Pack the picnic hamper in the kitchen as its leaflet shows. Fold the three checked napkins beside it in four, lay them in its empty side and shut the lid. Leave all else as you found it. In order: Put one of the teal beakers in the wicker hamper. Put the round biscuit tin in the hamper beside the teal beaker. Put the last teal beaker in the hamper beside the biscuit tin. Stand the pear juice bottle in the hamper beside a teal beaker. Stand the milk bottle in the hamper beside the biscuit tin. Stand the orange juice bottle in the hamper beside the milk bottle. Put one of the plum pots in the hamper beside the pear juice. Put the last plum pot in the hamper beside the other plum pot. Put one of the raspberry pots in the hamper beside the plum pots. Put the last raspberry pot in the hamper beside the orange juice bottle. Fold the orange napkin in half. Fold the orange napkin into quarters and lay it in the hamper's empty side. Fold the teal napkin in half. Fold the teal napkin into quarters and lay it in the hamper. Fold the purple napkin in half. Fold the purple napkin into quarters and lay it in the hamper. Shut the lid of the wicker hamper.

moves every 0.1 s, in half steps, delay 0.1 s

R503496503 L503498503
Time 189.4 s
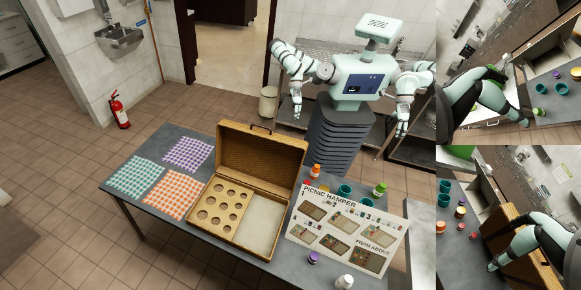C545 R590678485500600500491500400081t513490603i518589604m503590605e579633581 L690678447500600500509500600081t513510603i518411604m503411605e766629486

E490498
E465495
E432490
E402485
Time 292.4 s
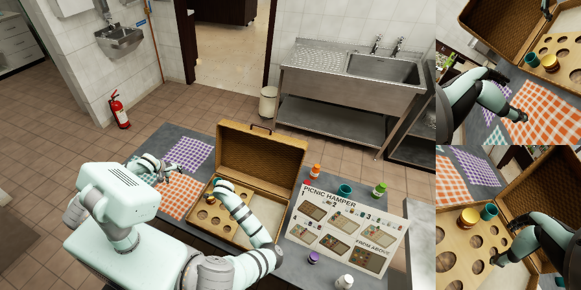C545 R501739405500600501515499599067t513499604i518579605m503579605e539719327 L437730428501600500432500427072t513503604i518418606m504418605e351710400

R551478454
R551478454
R549476455
R547478457
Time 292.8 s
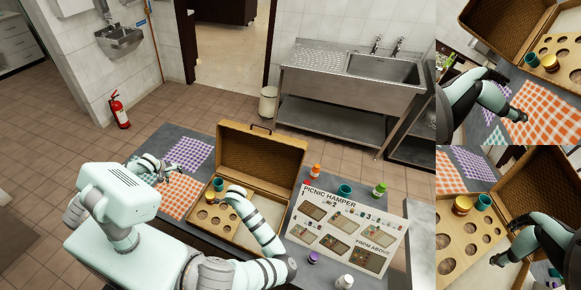C545 R513734396500600500515499599067t513499604i518579605m503579605e548716316 L437730428501600500432500427072t513503604i518418606m504418606e351710400

R544480462
R536482468498498501500
R525488476
R516490485500500500500
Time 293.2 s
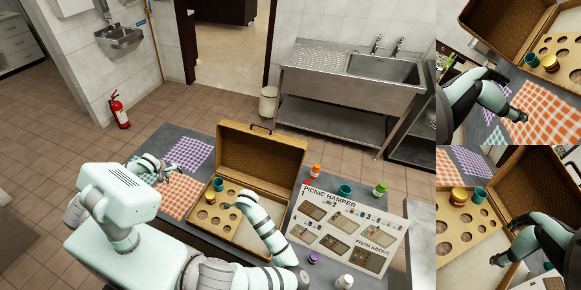C545 R522731388500600500514500599067t513499604i518579605m503579605e555711305 L437730428501600500432500427072t513503604i518418606m504418605e351710401

R507494492
hold
hold
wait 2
R499498498
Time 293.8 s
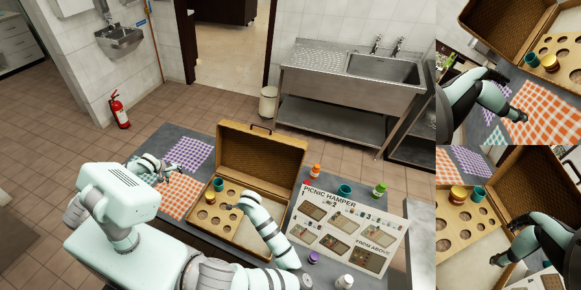C545 R523730387500600500515500599067t513499604i518579605m503579605e556710303 L437730428501600500432500427072t513503604i518418606m504418605e351710401

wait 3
B499503500
B498509500
R494496499 B497515500
B496520500
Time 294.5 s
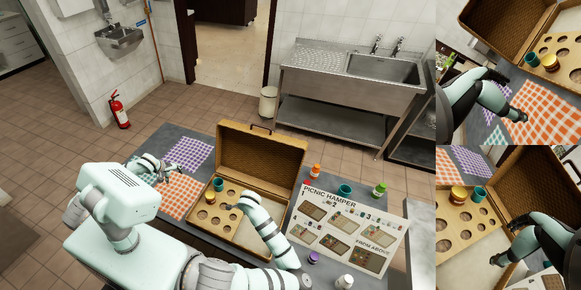C545 R522730387499600500515500599067t513499604i518579605m503579605e554710303 L436730428500600500432500427072t513503604i518418606m504418605e349710401

B495526500
B493532499
B492538499
B491542500
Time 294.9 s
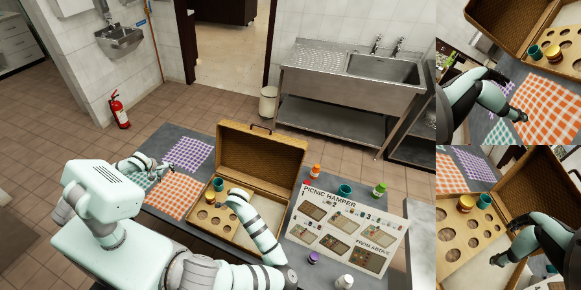C545 R510730390500600500515500599067t513499604i518579605m503579605e543710306 L425730431500600500432500427072t513503604i518418606m504418606e338710404

B490547500
B490552499
B489555499
B487559499
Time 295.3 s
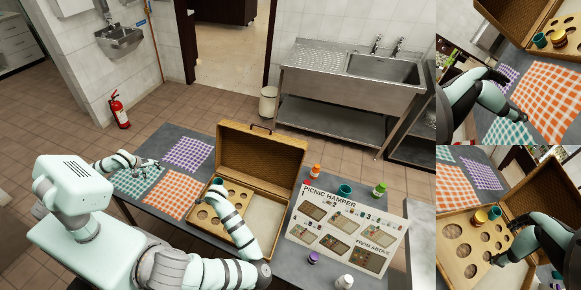C545 R490730395500600500515500599067t513499604i518579605m503579605e522710311 L404730436500600500431500427072t513503604i518418606m504418605e318710409

B487562499
B487565500
B486567500
B486568499
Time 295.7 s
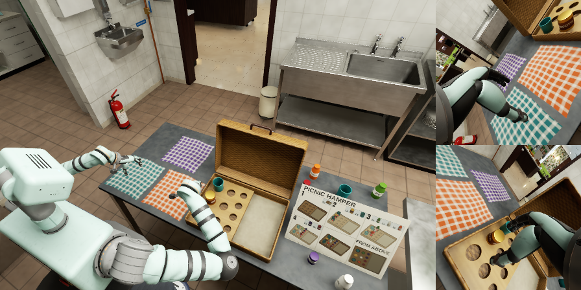C545 R463730401500600500515500599067t513499604i518579605m503579605e495710318 L377730443500600500431500427072t513503604i518418606m504418605e291710416

B486569499
B485570499
B485570499
B486570499
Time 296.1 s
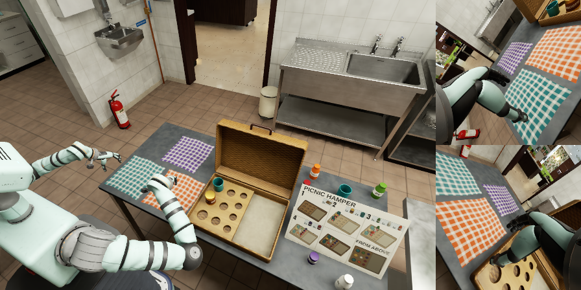C545 R436730408500600500515500599067t513499604i518579605m503579605e464710325 L351730450500600500431500427072t513503604i518418606m504418605e260710424

B486569499
B486567499
B486564500
B487562500
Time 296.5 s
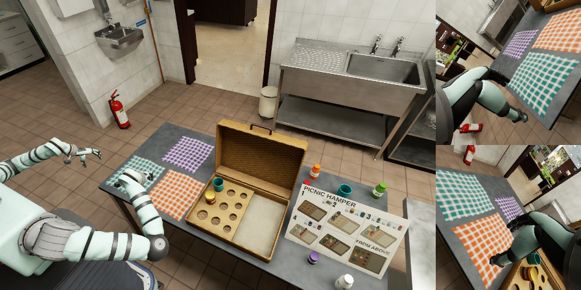C545 R405730416500600500516500599067t513499604i518579605m503579605e434710333 L320730458501600500431500428072t513503604i518418606m504418605e230710432

B488559499
B488555499
B489552499
B490548499
